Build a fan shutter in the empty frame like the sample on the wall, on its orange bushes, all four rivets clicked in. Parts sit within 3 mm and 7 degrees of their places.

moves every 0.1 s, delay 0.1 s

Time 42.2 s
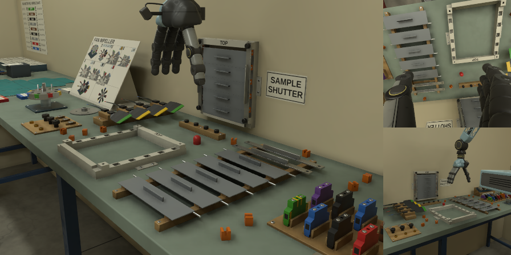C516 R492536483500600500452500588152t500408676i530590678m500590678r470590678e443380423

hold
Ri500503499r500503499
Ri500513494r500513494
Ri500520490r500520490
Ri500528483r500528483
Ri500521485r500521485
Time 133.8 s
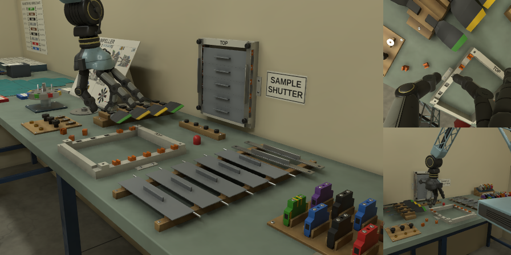C516 R425568531508600504598493484025t500475676i530625657m500523678r470624657e384409466

R463500510498457501500
R463501510498458501500
R462502510498458500500
R463503510498459500500
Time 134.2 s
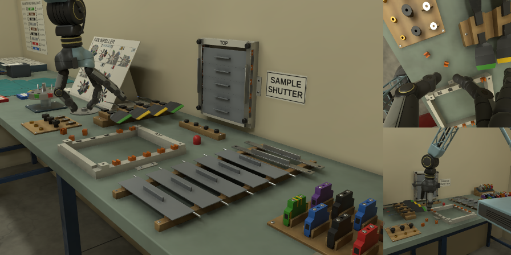C516 R412569534505600505593494536025t500475676i530625657m500523678r470624657e385409464

R466503509498462500500
R471505507499467500500
R478512505499475500500
R485519503500484500500
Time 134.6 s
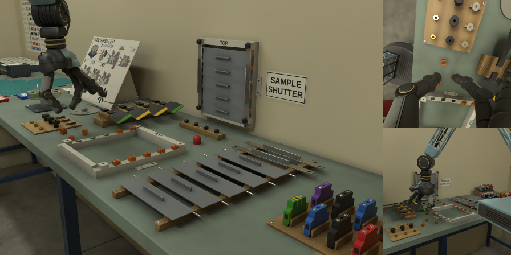C516 R398571538504600505560494580025t500475676i530625657m500523678r470624657e385410466

R492523502500492500500
R497521500
R500513500
R501505500
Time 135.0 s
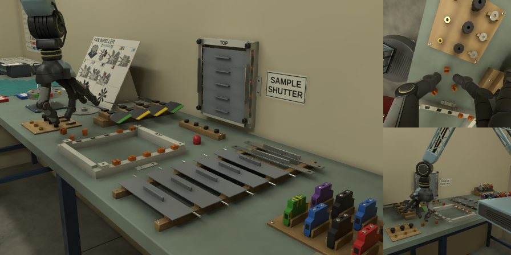C516 R395579538504600505554494584025t500475676i530625657m500523678r470624657e386413471

R501501500
R500500499500500500500
hold
hold
R500504500t500501500m500499500
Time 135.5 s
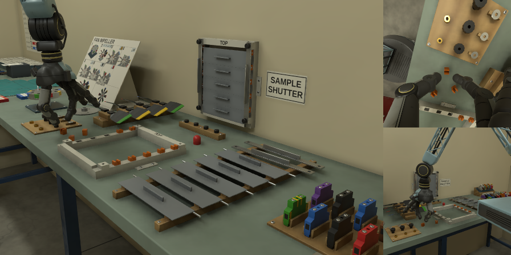C516 R396580538503600505554494584025t500475676i530625657m500523678r470624657e386414472

R500509500t500503499i500499501m500496499r500499501
R501516500500501500500t500501500i500501500m500499500r500501500
R501519500t500503499i500499501m500497499r500499501
R500516500t500506498i500496504m500492497r500496503
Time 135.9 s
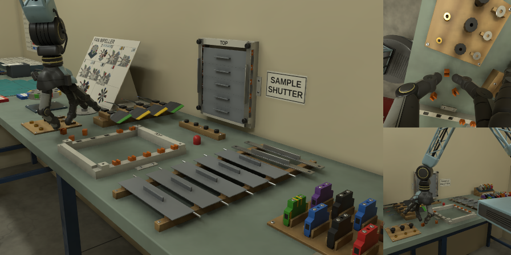C516 R396584538503600505554494584022t500476675i530625657m500521677r470625657e386416475

R500510501t500502501i500499500m500498501r500500499
R500504500t500503501i500502498m500498502r500503497
R500502500t500502501m500499502
Rt500504500m500496500
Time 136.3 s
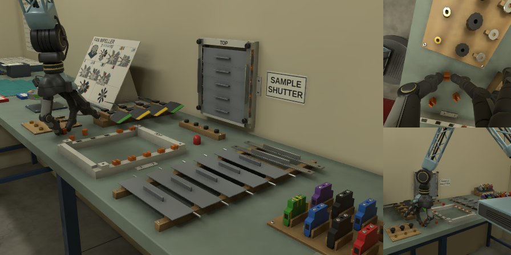C516 R396588538503600505554494584015t500479676i530623658m500518678r470620661e387419478

Rt500505500m500496500
Rt500503499i500499501m500494498r500503497
Rt500507497i500493506m500487495r500499500
Rt500510495m500482491r500496504
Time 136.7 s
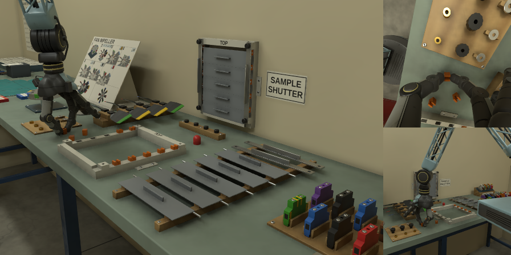C516 R396588539503600505554494584009t500482676i530623659m500515678r470619662e387419479

Ri500492506m500483493r500494505
Rt500511496i500492506m500483493r500494504
Ri500492506r500494504
R500499499i500492505r500495504
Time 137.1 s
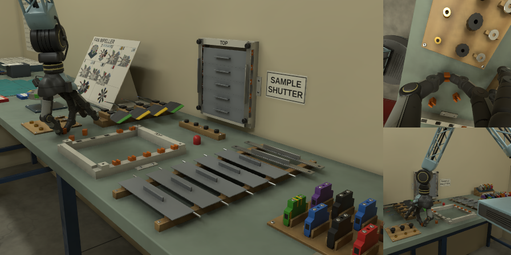C516 R396588539503600505554494584008t500483675i530614665m500514678r470612667e387419479

R500493499i500492505r500493504
R501484499i500492505
R504472497500496500500i500492505
R508464493500491500500i500492504r500495503
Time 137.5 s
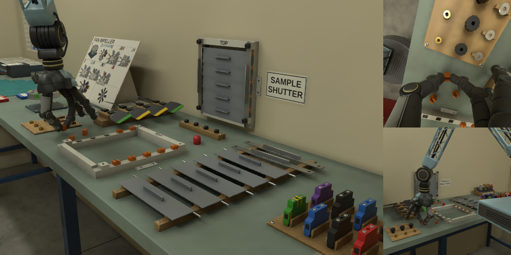C516 R396582538503600505553494585008t500483675i530603673m500514678r470604672e387415474

R515468487500482501500r500495503
R521479481500475501500
R526490478500471500500i500496501r500498501
R527495478500470500500
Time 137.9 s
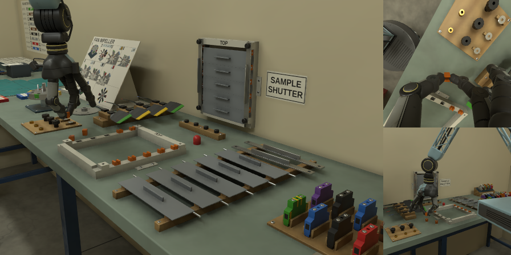C516 R403573533502600506529494595008t500483675i530597675m500514678r470600675e392410464

R526498477500469500500
R527500478500469500500
R527501477499469500500
R527502477499469500500
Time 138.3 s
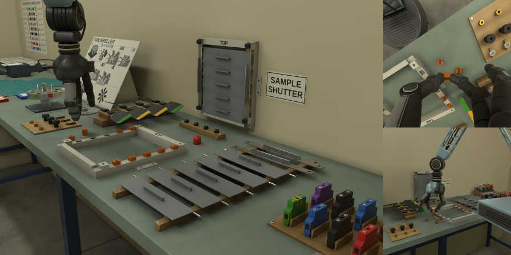C516 R413572524499600507485493599008t500483675i530594676m500514678r470599675e404408455

R527503477500468501500
R525506478500470501500
R520512483500477500500
R512518490499485500500
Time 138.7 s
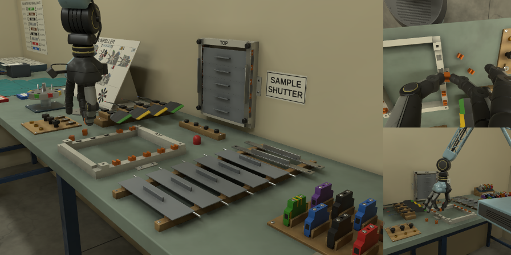C516 R424574515496600506446493584008t500483675i530594676m500514678r470599675e416409447

R505520496
R502518498500498500500
R500511499
hold
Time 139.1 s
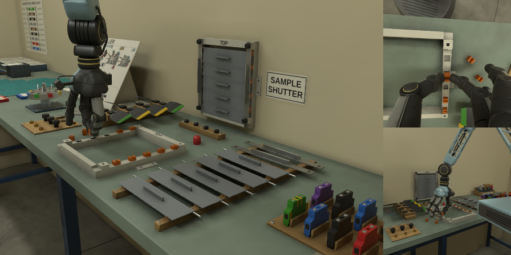C516 R426582513495600505438493578008t500483675i530594676m500514678r470599675e423413450

R500500500
hold
hold
hold
R500500500
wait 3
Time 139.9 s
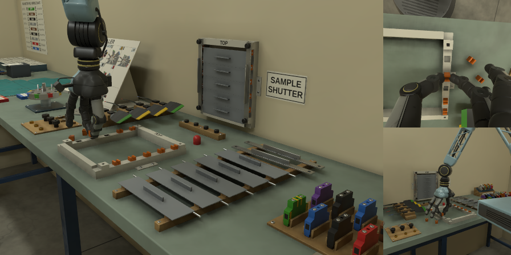C516 R426582513495600505438493578008t500483675i530594676m500514678r470599675e423414451

R501500500
R501502500
R501504501500499500500
R502505502
R502505501
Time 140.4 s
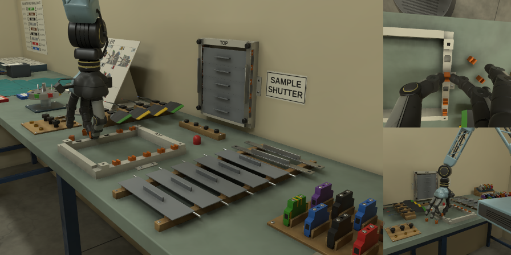C516 R426583513495600505437493578008t500483675i530594676m500514678r470599675e424414452

R501504500
R499503499
hold
hold
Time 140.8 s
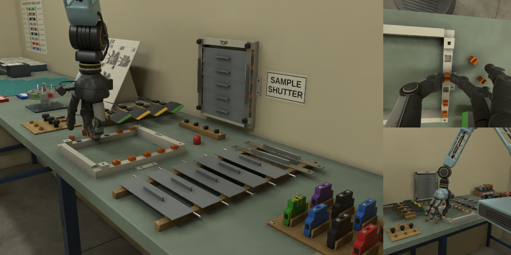C516 R426585513495600505437493578008t500483675i530594676m500514678r470599675e424415453

hold
Rt500507498m500489496r500499500
Rt500502499m500497499r500499500
Rt500499500m500501500r500501500
Rr500501500
Rt500499500
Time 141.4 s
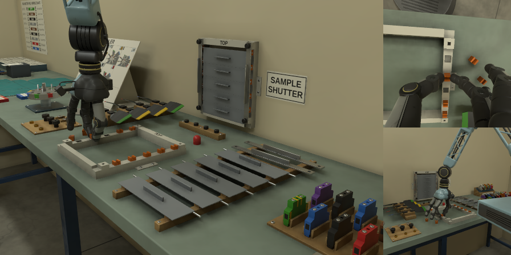C516 R426585513495600505437493578011t500482676i530594676m500516678r470599675e424415453

Rt500499500m500500499
Rt500498500i500504498m500502500r500503498
Rm500503500
Rm500502500
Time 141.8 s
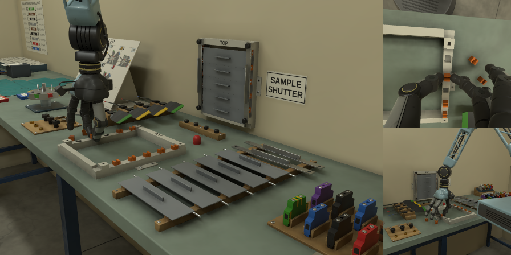C516 R426585513495600505437493578014t500480676i530596675m500517678r470600674e424415453

Ri500514493r500512493
Ri500518490r500516490
Rt500499500i500516490r500517488
Ri500513490r500511491
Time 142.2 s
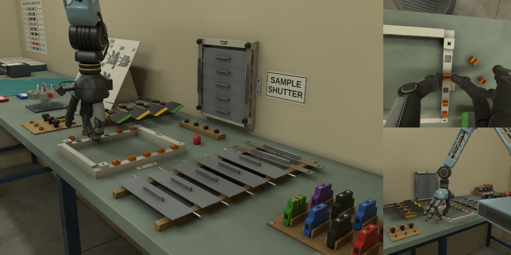C516 R426585513495600505437493578016t500479676i530611667m500519678r470614666e424415453

Ri500510492r500505496
Ri500507495r500505496
R500498500t500497500i500504497m500503500r500505496
R500492500t500496500i500502498m500505500
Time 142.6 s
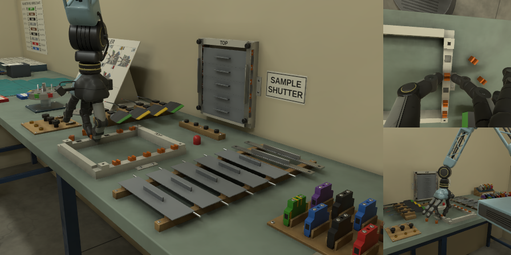C516 R426585513495600505437493578017t500479676i530623658m500519678r470621660e424415453

R500483501500499500500t500496500
R498472505500494500500
R494467511500487500500
R489474519500477500500
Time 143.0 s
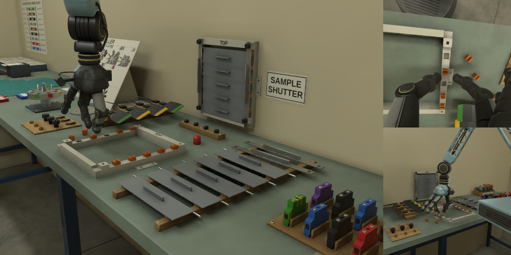C516 R426576515495600505433493574025t500475676i530624657m500523678r470625657e422412448

R485485526500469500500
R483495532500462500500
R482499533500460500500
R483502531500463500500
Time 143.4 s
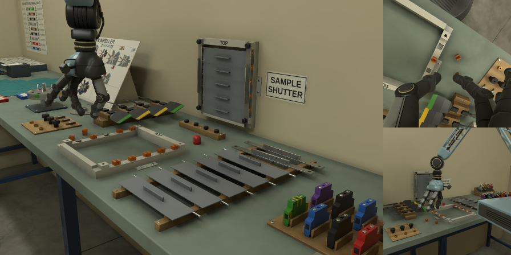C516 R420571525494600502407494537026t500474676i530624657m500524678r470625657e425413447

R486505527500468500500
R489510520500476500500
R492515513500483500500
R496518507
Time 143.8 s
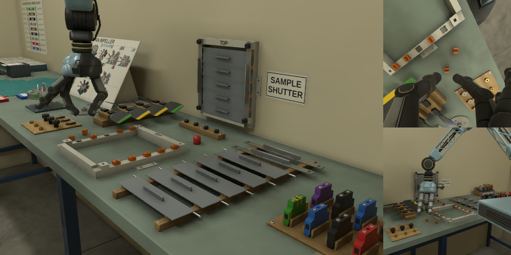C516 R414573535494600499400494496026t500474676i530624657m500524678r470625657e431420455

R498517502501497500500
R500511500
hold
R500501500
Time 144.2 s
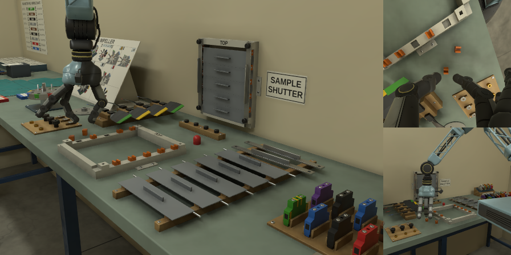C516 R414579536494600499401494490026t500474676i530624657m500524678r470625657e433425460

hold
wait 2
R500504499t500501500m500498500
R500509499t500503499i500499501m500496499r500499501
R500516499t500501500i500501500m500499500r500499500
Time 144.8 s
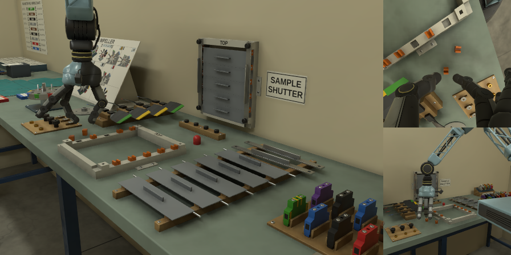C516 R413580536494600500401494491025t500474676i530624657m500523678r470625657e433425460

R500519500500499500500t500502499i500500501m500497499r500499501
R500517500t500505499i500495504m500493498r500496504
R500511500t500502501i500499501m500498501r500501499
R500505499t500503501i500501499m500498502
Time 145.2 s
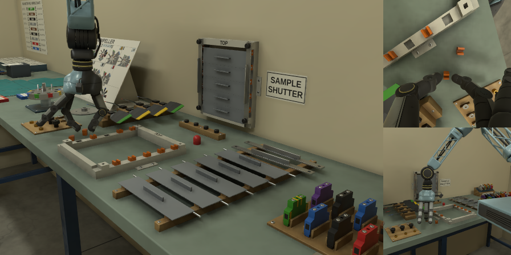C516 R413587536494600499401494490019t500477675i530624658m500519677r470624658e435429464

Rt500503501m500498502
R500500500t500505500m500495500
Rt500505500
Rt500504498i500499501m500493497r500499501
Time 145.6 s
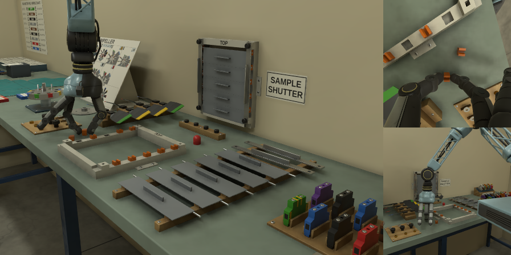C516 R413588536494600499401494490012t500480676i530624657m500516679r470624657e435429465

Rt500507497i500494505m500487495r500494505
Rt500511495i500493506m500481492r500493506
Ri500492506r500492506
Ri500492506r500492506
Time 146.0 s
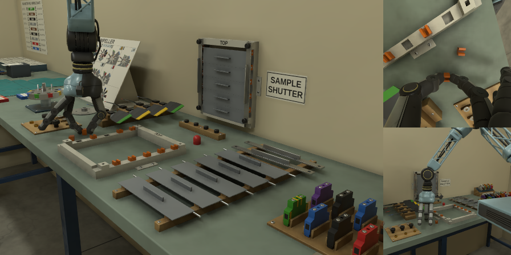C516 R413588536494600499401494490008t500482675i530619662m500514678r470619661e435429465

Ri500492506r500492506
R500499500i500492505r500492505
R500493500i500492505r500492505
R501485499500501500500i500492505r500492505
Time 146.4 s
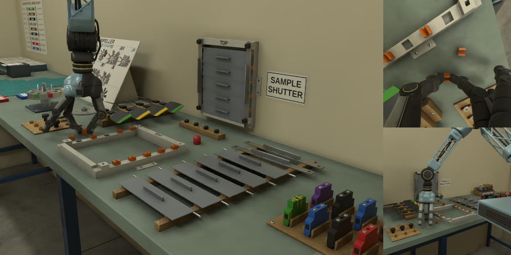C516 R413588536494600499401494490008t500482675i530609669m500514678r470609668e435429465

R504473496500505500500i500492505r500492505
R508466493500511500500i500492504r500492504
R516470488500521500500r500492504
R523482483499531500500
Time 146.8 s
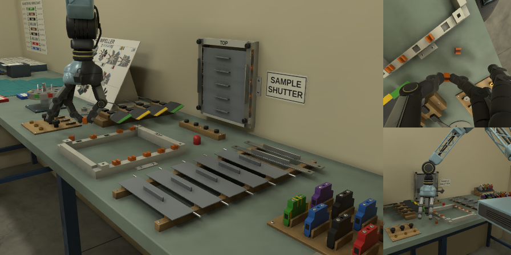C516 R417576534494600501400494506008t500482675i530598675m500514678r470599674e431421456

R528493478499538501500i500496502r500496502
R529498476500540501500
R529500477500538500500
R525503480499533500500
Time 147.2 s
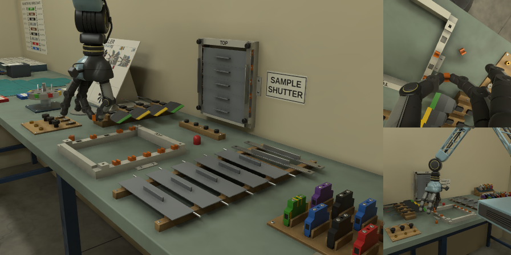C516 R428574525494600503418493556008t500482675i530595676m500514678r470595676e428415449

R519508486499526500500
R514513489500519500500
R508516494500510499500
R503517497
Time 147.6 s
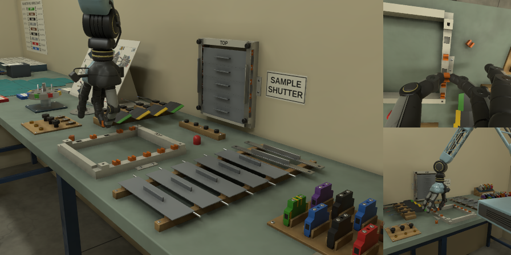C516 R434578520495600505437493577008t500482675i530594677m500514678r470595676e427415449

R500512500
R500506500500500500500
hold
hold
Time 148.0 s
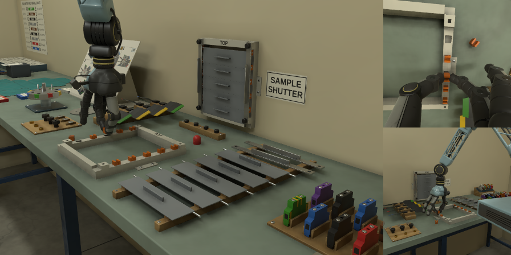C516 R435582520496600504438494578008t500482675i530594677m500514678r470595676e428417452

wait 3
R499501499
R499502499
R500504499
R501505501
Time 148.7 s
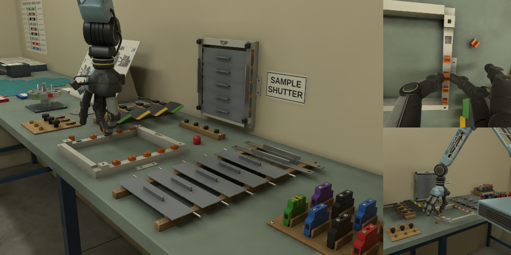C516 R434582520496600504437494578008t500482675i530594677m500514678r470595676e428418453

R501505501
R500504501
R500503500
hold
